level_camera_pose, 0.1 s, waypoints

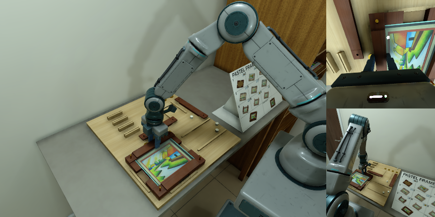R -11 671 596, 0 100 0, 66 0 -75, 33. Base. Camera 731, 3 63 77, 100 -4 0
R497668399500600500566500425033 B500500500

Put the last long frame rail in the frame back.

R497668399500600499565500424047
